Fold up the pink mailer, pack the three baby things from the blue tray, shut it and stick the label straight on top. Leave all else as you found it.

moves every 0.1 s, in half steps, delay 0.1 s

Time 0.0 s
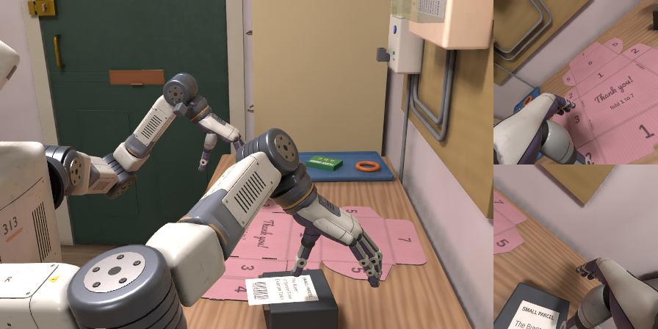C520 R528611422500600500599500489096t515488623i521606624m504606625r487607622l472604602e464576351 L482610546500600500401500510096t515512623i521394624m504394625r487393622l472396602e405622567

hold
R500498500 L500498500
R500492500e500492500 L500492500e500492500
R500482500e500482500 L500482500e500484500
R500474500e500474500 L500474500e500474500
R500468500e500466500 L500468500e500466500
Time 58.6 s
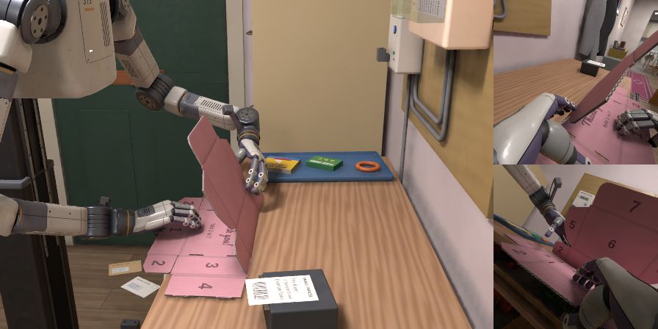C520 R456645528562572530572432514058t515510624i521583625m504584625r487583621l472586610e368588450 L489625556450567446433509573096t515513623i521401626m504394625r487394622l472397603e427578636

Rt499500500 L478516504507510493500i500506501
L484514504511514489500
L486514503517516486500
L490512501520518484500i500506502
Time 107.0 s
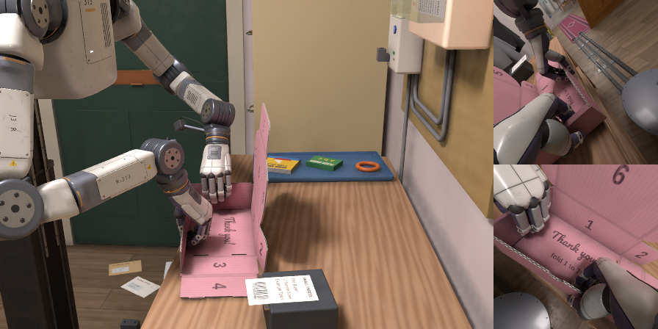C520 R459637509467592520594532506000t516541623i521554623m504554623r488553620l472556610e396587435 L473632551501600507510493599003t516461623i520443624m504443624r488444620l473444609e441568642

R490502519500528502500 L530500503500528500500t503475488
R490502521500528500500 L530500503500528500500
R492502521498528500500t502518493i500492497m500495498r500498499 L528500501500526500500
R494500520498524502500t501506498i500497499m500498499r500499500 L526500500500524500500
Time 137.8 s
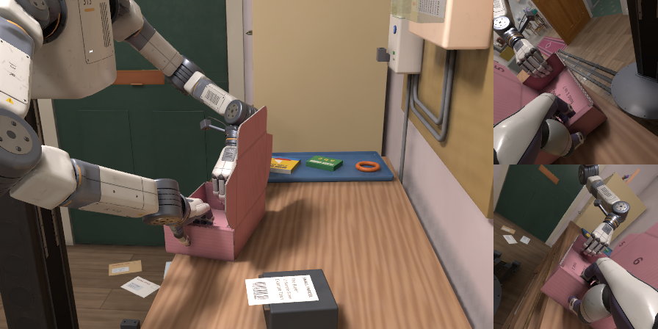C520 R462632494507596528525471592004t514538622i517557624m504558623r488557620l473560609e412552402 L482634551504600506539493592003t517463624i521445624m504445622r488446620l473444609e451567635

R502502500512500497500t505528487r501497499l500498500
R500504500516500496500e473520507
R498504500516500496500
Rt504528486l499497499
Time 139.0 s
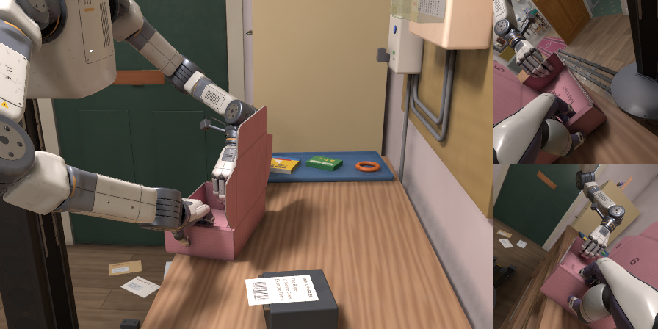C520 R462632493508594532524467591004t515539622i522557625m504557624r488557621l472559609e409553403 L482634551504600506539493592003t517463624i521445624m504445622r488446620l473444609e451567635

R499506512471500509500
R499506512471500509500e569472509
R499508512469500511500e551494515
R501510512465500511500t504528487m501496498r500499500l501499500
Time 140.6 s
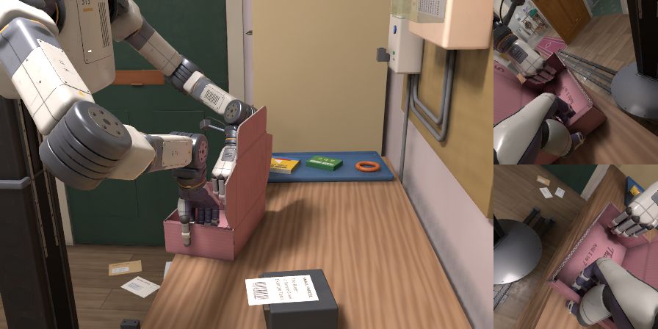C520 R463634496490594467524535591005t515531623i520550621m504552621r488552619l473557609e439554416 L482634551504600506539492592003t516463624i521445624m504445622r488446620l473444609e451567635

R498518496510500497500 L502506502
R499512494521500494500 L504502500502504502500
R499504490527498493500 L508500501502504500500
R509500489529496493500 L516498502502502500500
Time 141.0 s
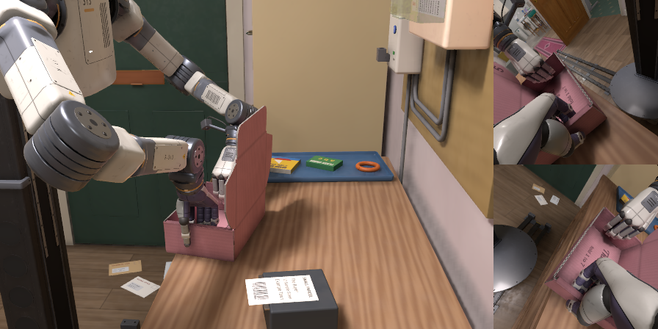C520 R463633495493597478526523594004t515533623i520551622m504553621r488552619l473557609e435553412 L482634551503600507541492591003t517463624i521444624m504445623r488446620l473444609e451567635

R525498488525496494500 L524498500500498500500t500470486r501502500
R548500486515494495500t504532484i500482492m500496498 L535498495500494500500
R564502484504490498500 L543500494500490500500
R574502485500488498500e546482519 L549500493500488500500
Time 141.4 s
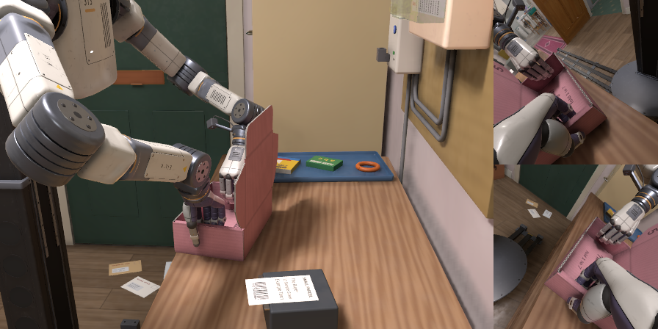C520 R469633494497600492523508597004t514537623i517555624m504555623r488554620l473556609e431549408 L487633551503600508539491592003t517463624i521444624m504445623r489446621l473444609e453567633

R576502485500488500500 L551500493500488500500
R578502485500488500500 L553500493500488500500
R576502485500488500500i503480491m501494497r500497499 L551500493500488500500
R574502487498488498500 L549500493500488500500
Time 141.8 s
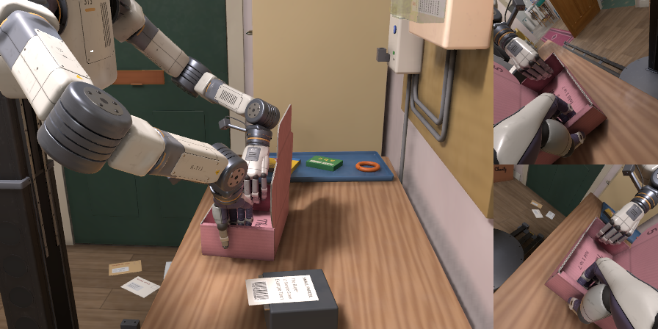C520 R484633491497600492514508599004t514537623i517555624m504555623r488554620l473556609e440546412 L498633549502600508530491595003t517463624i521444624m504445623r489446621l473444609e457567629

R574504487498488498500 L549500493500488498500
R567504488498488500500 L545500494500490498500
R555504489500490500500 L539500496498492500500
R533504493 L522500496
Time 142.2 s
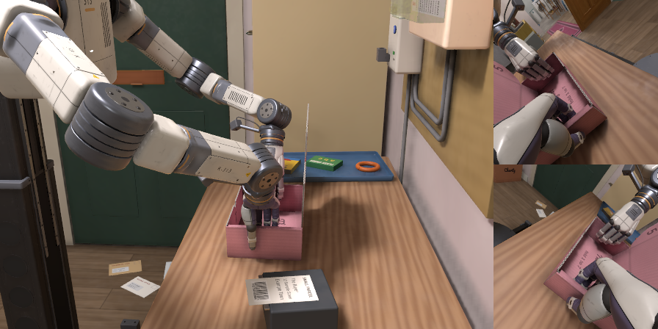C520 R497633489498600492507508599004t516536623i522555624m505555623r488553620l473556609e446548418 L506633548502600509523491597003t517463624i521444624m504445623r489446621l473444609e460567625

R513504495 L510500499500498500500
hold
R500504498t503530485
L500502500
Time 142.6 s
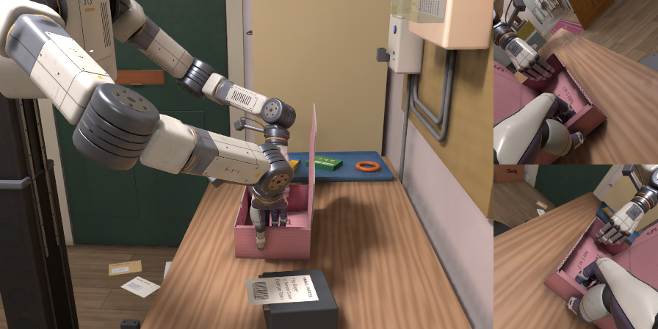C520 R502633488499600492504508600004t516536623i522555624m505555623r488553620l473556609e448549420 L509633548502600508521491597003t517463624i521444624m504445623r489446621l473444609e461567623

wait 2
Rt501516494i499490496m500497499r500499500 Lt500484494i499511495m500504498r500501500
R500504498t500501500i500499500m500499500r500499500 L502500500t500499500i500501500m500501500r500501500
R502504496502502500500t500498500i500502500m500502500r500502500l500502500 L504500500496498502500t500502500i500498500m500498500r500498500l500498500
R502502496506504499500t500497500i500504500m500504500r500504500l500505500 L506498503494498501500t500504500i500497500m500496500r500496500l500495500
R500496496508506499500t500490499i500511500m500510500r499514501l499513500 L504494502492494501500t499512500i500489500m500490500r500487500l499490500
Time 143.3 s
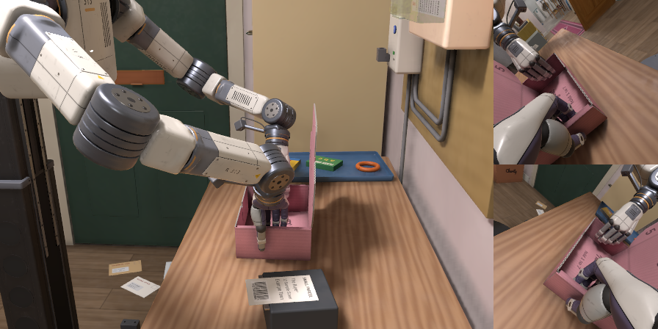C520 R502633488499600493505507600008t516534624i522557625m505556623r488555620l473558609e448549420 L509633548501600507520493598008t517465624i521441624m504442623r489444621l473443609e461567623

R498486498508508499500t499484500i500520500m500519501r500519501l499514501 L500484502490492501500t499517500i500480500m500483501r500483500l499485501e494494518
R496466500506512501500t499487501m500514502r500514501l500512501 L496466502494488501500i500485500l499488501
R496450502502518500500t499495501i499506501m499506502l500507500e493468473 L496450502498484502500t499504500i500497500m500495501r499494500l501492500
R496440500498522500500t500499501m499501501r500502500l500504499 L496438504502480500500t499511501i500492501m500489501r499487500l500484500
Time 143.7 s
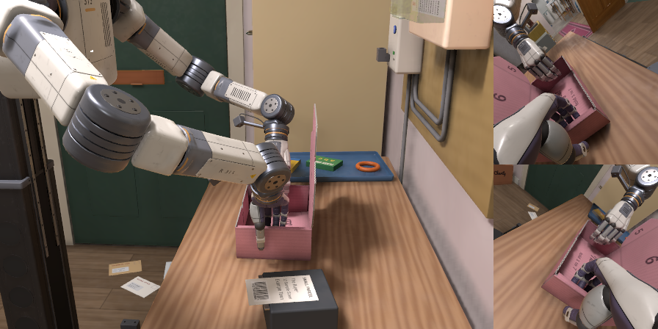C520 R502630488499600498511502599039t515520624i522575625m505573624r487572621l473572610e445548417 L509630548500600502516498599039t516480624i521424625m504427624r489428621l472429610e460566626

R495438493498524500500t500502500i499497500m500499500l500501500 L497436510504478500500t499522501i500481501m500479501r500481502l499477497
R494448483502528498500i500498500 L500446524502474500500t500526500i500474500m500472501r500473501l499476494
R494460475506532497500t500502500m500501500r500498500l500498500 L504456539498468500500t500521498m500478500r500479499l501485494
R495472467509536495500t500506499i500497500m500499500 L507468555496464500500r500487498l501491495
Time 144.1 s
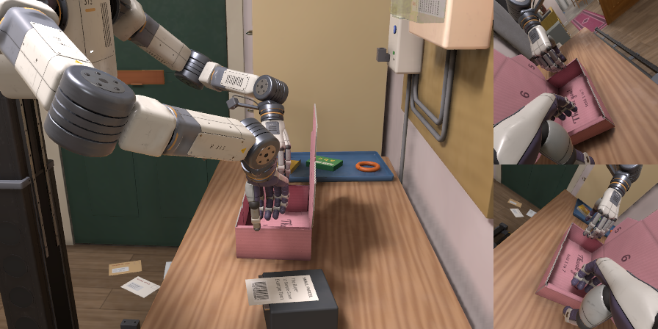C520 R501617486499600499530502595038t515520624i521573625m504573625r487574621l473576610e442540411 L509617551500600503497497600089t515505625i521401626m504401626r488402623l471401605e459562633

R495478463511536493500t500503500m500497500r500497500l500498500 L512476565494460497500i500496499m500496499
R496480461511536493500t501508499i500495499m500497500 L513482572494460497500r500498500
R494480459513536493500t500500501i500498500m500497500r500498500l500498500 L513480572494460499500
R496480459513538493500t500504500i500497500m500499500 L515478570494458499500
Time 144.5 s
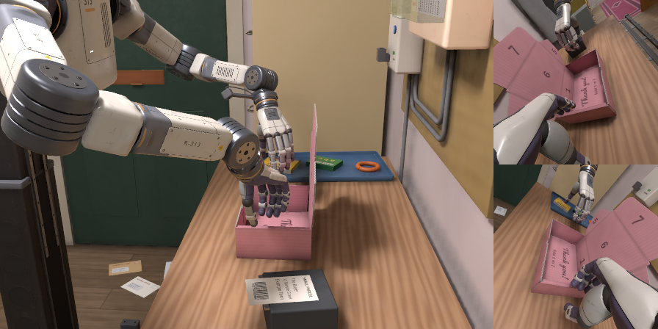C520 R500612479504600505553493584028t515527624i521569625m504571625r487571621l473573609e433537403 L511612564501600500470501595096t515512623i522394624m504394625r488393621l473399604e450558644

R496482459513538493500t500498500i500501500 L520476568496458500500
R499480466513536495500t500498500i500501500 L526474565498458500500
R503480468514534497500 L530470561498458500500
R511478471518534500500 L534468560500458500500
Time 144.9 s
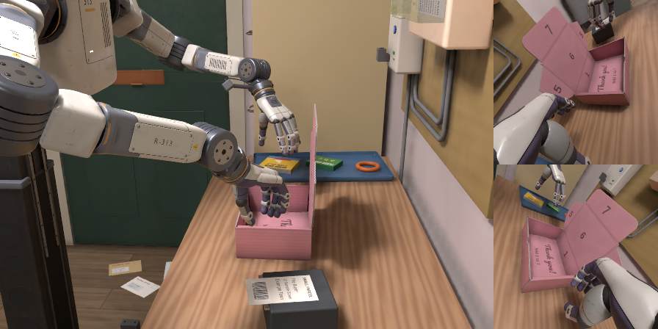C520 R500608471511599513573483567029t515525624i521569625m504570625r487570621l473572609e422535398 L515606578502600497443503582096t515512623i522394624m504394625r488393622l473399604e443552653

R517478471520534502500 L534468560500458500500
R518478476522534504500 L532470559500460500500
R518478476520534504500 L532472561500460500500
R518478476520534504500 L532476565502458500500
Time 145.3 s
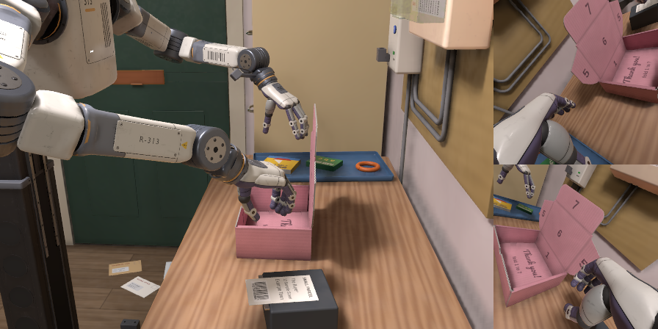C520 R503604467513597522585477548030t515525624i521569625m504570625r487570621l473572609e416535396 L521601588502600497424504565096t515512623i522394624m504394625r488393622l473399604e439546658

R518478476522534504500 L530482565502458500500
R519478474522534504500 L530486567500458500500
R518478476522532504500 L526488565500460500500
R520480480524528506500 L523488556500466500500
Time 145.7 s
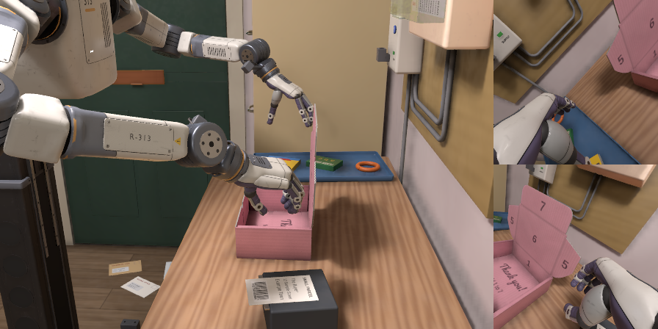C520 R507599462517593533594475523030t515525624i521569625m504570625r487570621l473572609e411537395 L527596602503600498408503540096t515512623i522394624m504394625r488393622l473399604e437543660

R523484486525524508500 L516492542500476500500
R529488491529518511500e514496501 L512496525500486500500
R530490497533512511500e526486500 L505500511502494500500
R534490497535508513500e532482501 L502500502e502494502
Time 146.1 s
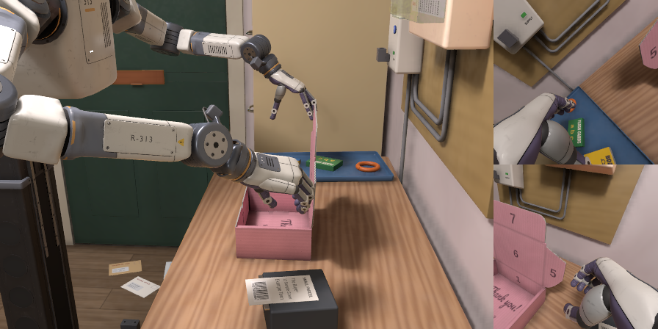C520 R511595460518587546598479502030t515525624i521569625m504570625r487570621l473572609e411537396 L531594611503600499403503522096t515512623i522394624m504394625r488393622l473399604e436542661

R536492499535506513500 L500500500
R536492499535506513500
R534492499537508514500
R532492499535508513500
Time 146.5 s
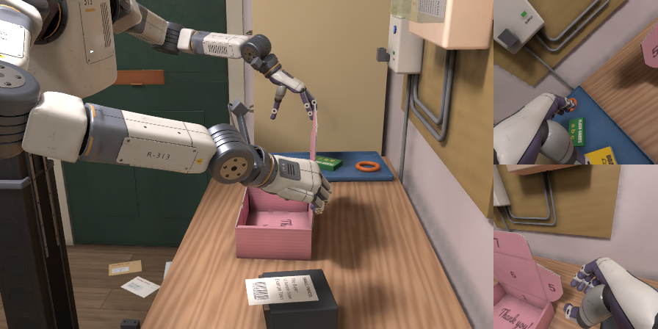C520 R519593460513573567599490492030t515525624i521569625m504570625r487570621l473572609e417535397 L531594612503600499402503522096t515512623i522394624m504394625r488393622l473399604e436541662

R528494503533506511500
R522496502525504508500
R514498501516502506500
R506498501508502503500
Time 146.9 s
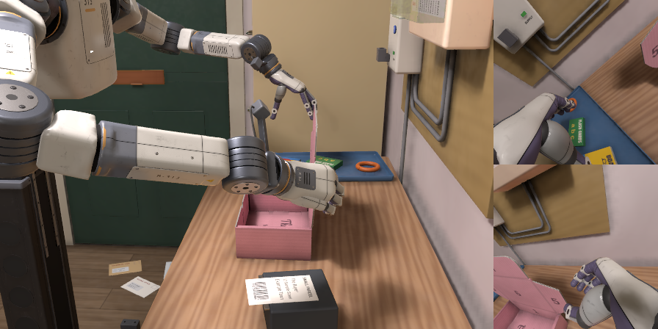C520 R525591461510559580599500487030t515525624i521569625m504570625r487570621l473572609e420543400 L531594611503600499402503522096t515512623i522394624m504394625r488393622l473399604e436541662

R502498500
hold
hold
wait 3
L498498500
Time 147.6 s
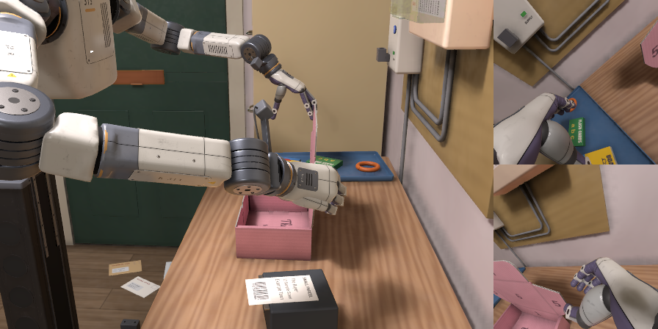C520 R525591461511557582599501487030t515525624i521569625m504570625r487570621l473572609e420544400 L531595612503600499402503522096t515512623i522394624m504394625r488393622l473399604e436541662

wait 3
Lt500502500i500498500
Lt501507497i500492496m500496498r500498499
Lt500515492i499485491m500487492r500491495l498492495
Lt501519487i500480486m500482488r500487492l498487491
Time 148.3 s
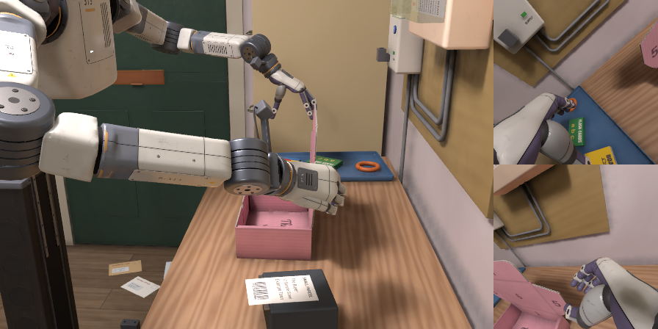C520 R525591461511557581599501486030t515525624i521569625m504570625r487570621l473572609e420544400 L531594611503600499402503522096t515515622i521393624m504393625r488393621l473399604e436541662

Lt500517487i500482486m500483487r500480486l497481484
Lt499510491i500490489m500489491r500486489l498485487
Lt497504496m500494495r500491492l499491491
Lt499501499i500498498l499495495
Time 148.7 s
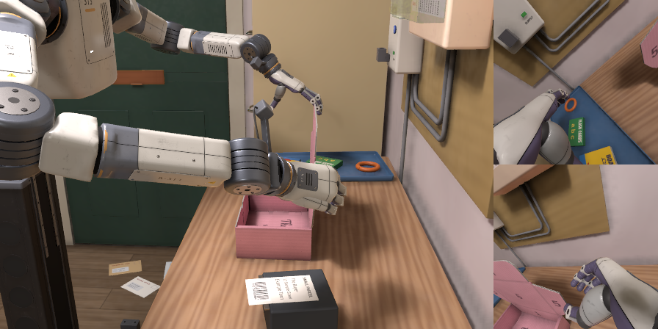C520 R525591461511557581599501486030t515525624i521569625m504570625r487570621l473572609e420544400 L531594611503600499402503522096t515535608i521372609m504372610r488373608l470381591e436541662

Lt501500499r500498498l499496495
L498500502500498500500
R502500502500498500500 L496500504 B500501498
R504500502 L494500503500498500500 B500503495
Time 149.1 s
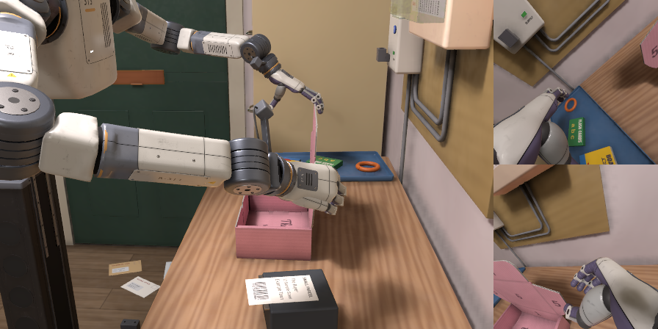C520 R525591461511557581599501486030t515525624i521569625m504570625r487570621l473572609e420544400 L531594612503600499402503521096t515536606i521370607m504370608r488369604l469375584e436541662

R506500505500496500500 L491500505500496500500 B500505493
R509500509500496500500 L489500509 B500506492
R511500511500496500500 L485502511500496500500 B500507490
R513500509500494500500 L483500510498494500500 B500508487
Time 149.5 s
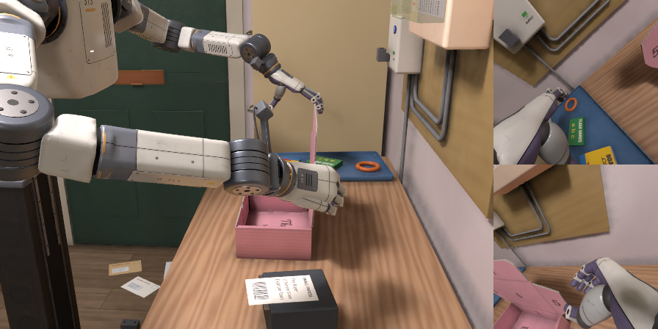C520 R525591461510557582599501487030t515525624i521569625m504570625r487570621l473572609e419545403 L531594612503600500402503521096t515536606i521370607m504370608r488369604l469375583e437539664

R515500509500494500500 L481500512498494500500 B500510485
R519498512500492500500 L479500514500492500500 B500511484
R521498514500492500500 L476502516500492500500 B500512482
R521500516500492500500 L474502516500492500500 B499513481
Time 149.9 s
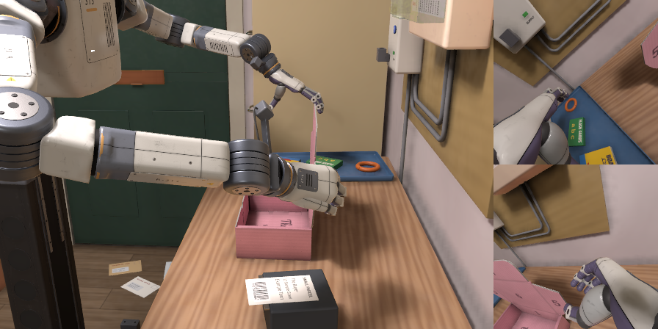C520 R525591461510557582599501487030t515525624i521569625m504570625r487570621l473572609e418547407 L531594612503600499402503521096t515536606i521370607m504370608r488369604l469375583e441535668

R523502514500492500500 L474500516500492500500 B498514480
R523500514500490500500 L472498517500490500500 B499514479
R527498517500490500500 L472500519500490500500 B499515478
R529500517498490500500 L474502518500490502500 B498515477
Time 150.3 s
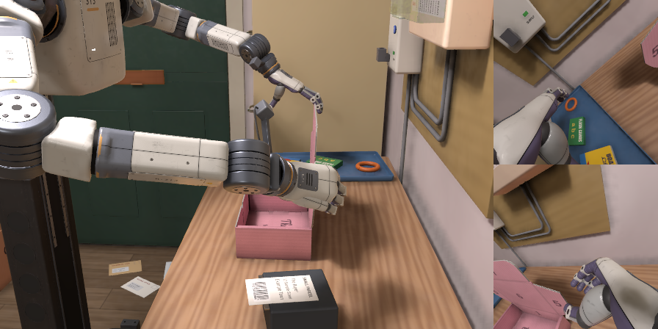C520 R525591462510557582599501487030t515525624i521569625m504570625r487570621l473572609e416549415 L531594612503600499402504521096t515536606i521370607m504370608r488369604l469375583e446529673

R529500517498490500500 L474500518500490502500 B498515476
R529500517500490500500 L472498517500490500500 B498516476
R529500517500490500500 L472500517500490500500 B497516477
R531500517500490500500 L474502520500488500500 B497515477
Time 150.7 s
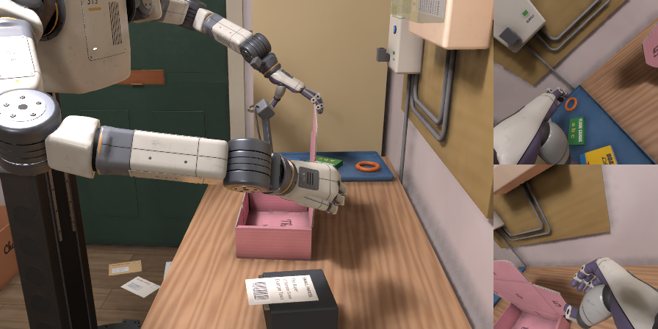C520 R525591462510557581599501487030t515525624i521569625m504570625r487570621l473572609e416550423 L531594612503600499402503521096t515536606i521370607m504370608r488369604l469375583e453522678

R531498517500490500500 L476500520500490500500 B497515477
R531502515500490500500 L478500516500490500500 B496514478
R529500515500490500500 L479500514500490500500 B496514479
R527500515500492500500 L478500516500490500500 B497513480
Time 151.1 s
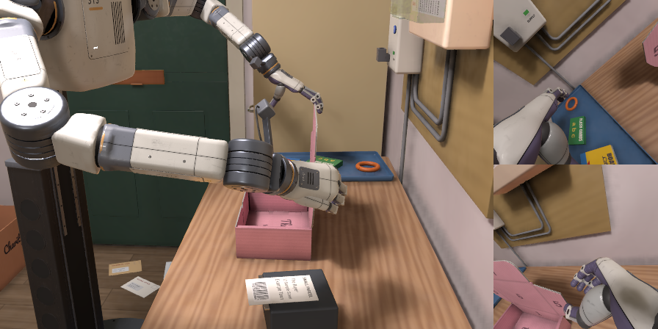C520 R526591462510557581599501487030t515525624i521569625m504570625r487570621l473572609e416551433 L531594613503600499402503521096t515536606i521370607m504370608r488369604l469375583e462513681

R527500513500492500500 L482500516500492500500 B497512481
R527500511500492500500 L485502513500494502500 B497511483
R523500510500494500500 L485500511500494500500 B497510485
R521500510500494500500 L487500511500494500500 B497509486
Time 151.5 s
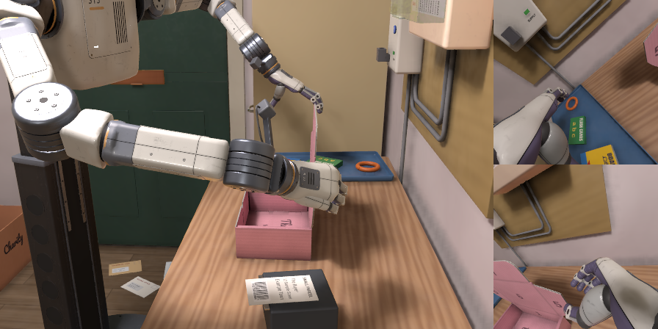C520 R526591462510557582599501488030t515525624i521569625m504570625r487570621l473572609e418551441 L531594613503600499402503521096t515536606i521370607m504370608r488369604l469375583e469507682

R517500510500494500500 L489498511500494500500 B497507488
R515500507 L491500507500496500500 B497506490
R512500505500496500500 L491500505500496500500 B498505492
R508500501 L496500504 B499504494
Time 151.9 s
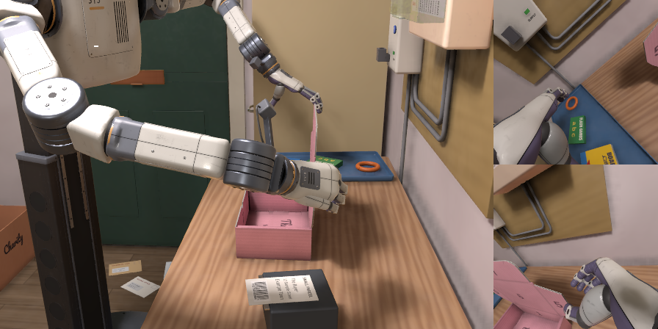C520 R526591463510557582599501488030t515525624i521569625m504570625r487570621l473572609e420551447 L531594613503600499402503521096t515536606i521370607m504370608r488369604l469375583e473504683

R506500501 L498500502
B500501499
hold
R500500500
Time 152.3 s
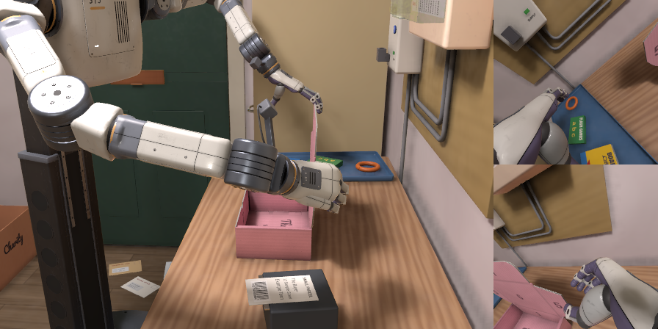C520 R526591463509557582599501488030t515525624i521569625m504570625r487570621l473572609e421550449 L531594613503600499402503521096t515536606i521370607m504370608r488369604l469375583e475503683

hold
hold
hold
hold
Le496508504
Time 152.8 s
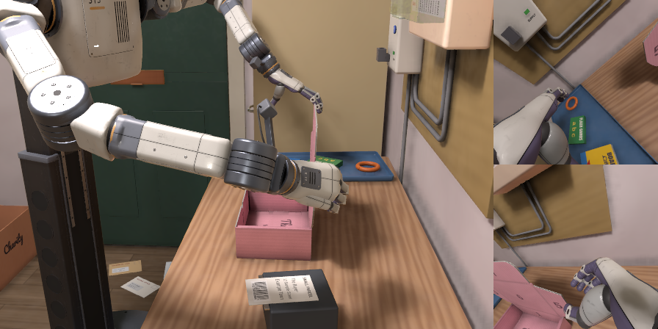C520 R526591463510557582599501488030t515525624i521569625m504570625r487570621l473572609e421550449 L531594613503600499402503521096t515536606i521370607m504370608r488369604l469375583e475503683

hold
Le493512505
Le491514507
hold
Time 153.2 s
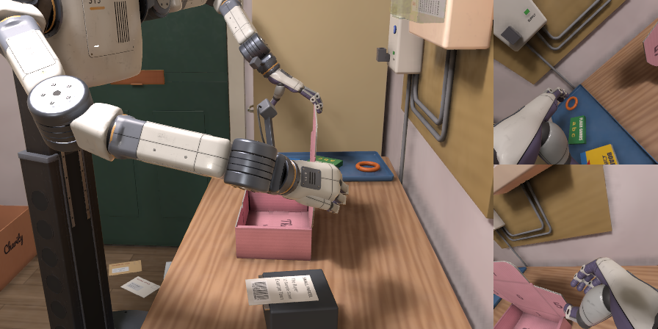C520 R526591463510557582599501488030t515525624i521569625m504570625r487570621l473572609e421550449 L531594613503600499402503521096t515536606i521370607m504370608r488369604l469375583e474504683

Le493514505
hold
Le495514506
hold
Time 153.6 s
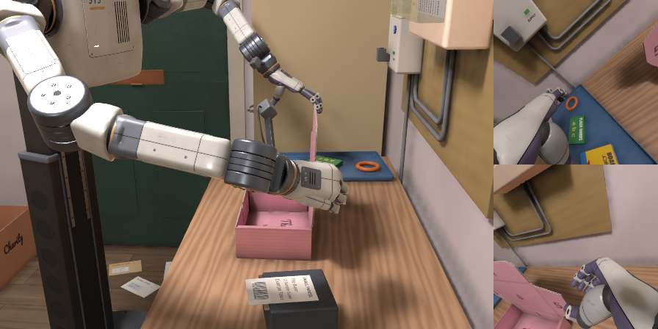C520 R526591463510557582599501488030t515525624i521569625m504570625r487570621l473572609e421550449 L531594613503600499402504521096t515536606i521370607m504370608r488369604l469375583e473507684

hold
Re498500500 L500500500e496510504
Le495512506
hold
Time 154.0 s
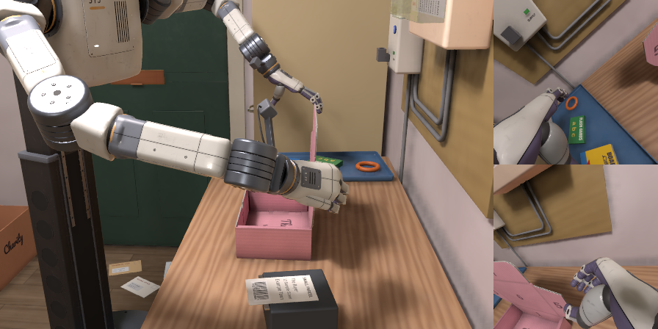C520 R526591463510557582599501488030t515525624i521569625m504570625r487570621l473572609e421550449 L531594613503600499402503521096t515536606i521370607m504370608r488369604l469375583e472509685

hold
Re502500500 Le496510504
hold
hold
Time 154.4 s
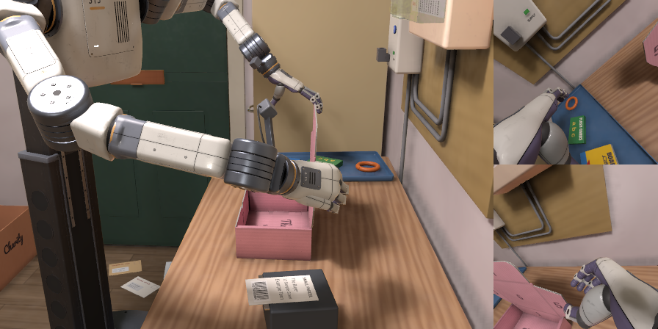C520 R526591463510557582599501488030t515525624i521569625m504570625r487570621l473572609e421550449 L531594613503600499402503520096t515536606i521370607m504370608r488369604l469375583e471510685

Re498500500 Le496510504
hold
hold
Re502500500 Le494510503
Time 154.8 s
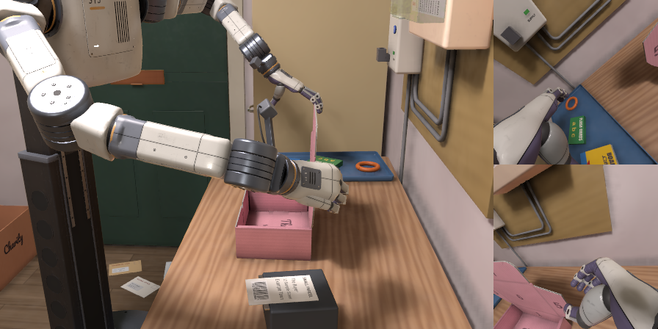C520 R526591463510557582599501488030t515525624i521569625m504570625r487570621l473572609e421550449 L531594613503600499402503520096t515536606i521370607m504370608r488369604l469375583e470512686

hold
L502498500e492512501
Re498502500 Le494514503
hold
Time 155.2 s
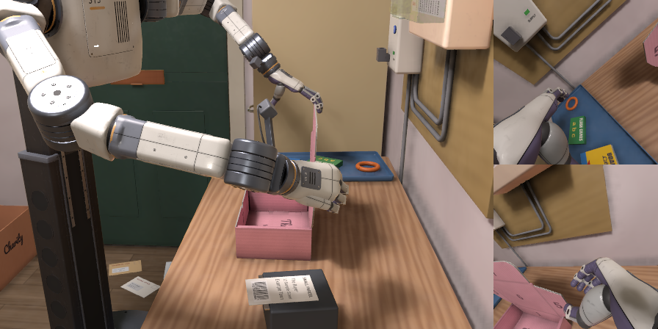C520 R526591463509557582599501488030t515525624i521569625m504570625r487570621l473572609e421550449 L531594613503600499402503520096t515536606i521370607m504370608r488369604l469375583e469514686

Le492512501
Le490516501
Le487520505
Le487520505
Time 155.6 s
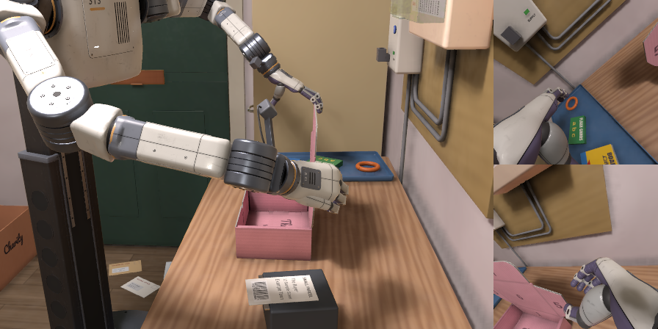C520 R526591463510557582599501488030t515525624i521569625m504570625r487570621l473572609e421550449 L531595613503600499402503520096t515536606i521370607m504370608r488369604l469375583e467517687

hold
L500498500
hold
hold
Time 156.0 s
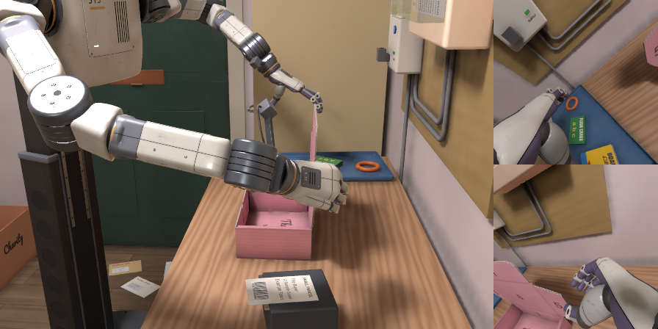C520 R526591463510557582599501488030t515525624i521569625m504570625r487570621l473572609e421550449 L531594613503600499402503521096t515536606i521370607m504370608r488369604l469375583e466519687

hold
L500504502500506500500t500493508i500512510m500512510r500512510l503510511
L500506504500514500500t500488510
L497512506502524500500i500506505m500506504r500507506l502505505
L497516508500530498500t500495504i500502501m500501500r500504503l500503503e485494507
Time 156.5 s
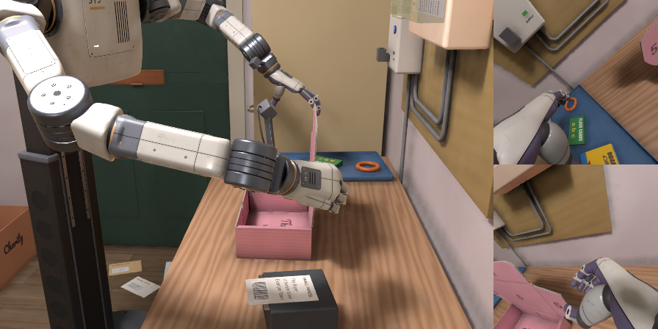C520 R526591463510557582599501488030t515525624i521569625m504570625r487570621l473572609e421550449 L530595613503600499403503525096t515530613i521379615m504379616r488378612l472382592e465520688

L495520510500536498500t500494503i500507503m500504501e487486507
L495520512500540500500t500503498i500503502m500503502e493478505
L495520512500542502500t500502498e502476502
L495522512500542502500t500501500i500498499m500498500
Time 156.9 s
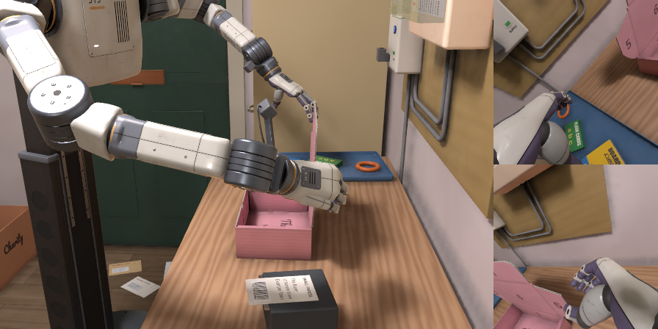C520 R526591463510557582599501488030t515525624i521569625m504570625r487570621l473572609e421550449 L530599615503600499412503547096t515523617i521385618m504383618r488382615l472385595e463517689

L495522512500542500500t500489504i500506502m500503501
L495520510500542498500t500499500i500499500m500500501
L495520512500542500500t500502499
L497522512500542500500i500497499m500499500
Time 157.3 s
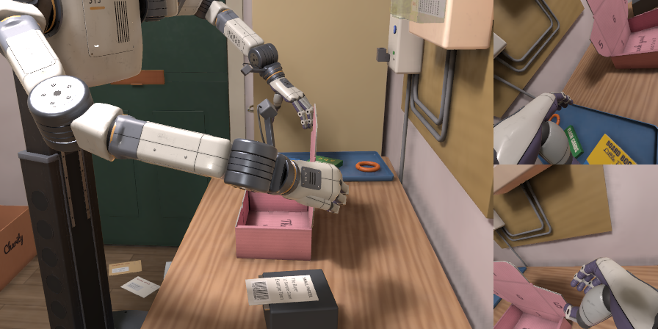C520 R526591463510557582599501488030t515525624i521569625m504570625r487570621l473572609e421550449 L528603618502600498430503571096t515519618i521386618m504384619r488382615l472385595e464514689

L497520512500540500500
L495520510500542500500
L493520509500542500500
L495520510498542500500
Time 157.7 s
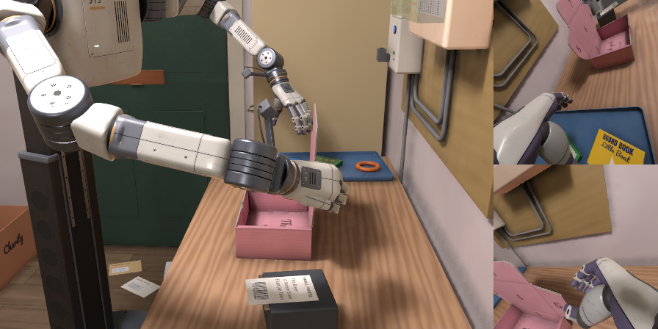C520 R526591463510557582599501488030t515525624i521569625m504570625r487570621l473572609e421550449 L528607620501600498449503586096t515523617i521383618m504383619r488382615l472385595e467513687

L495520510498542500500
L497520510500544500500
L495522512500544500500
L495522512500542500500
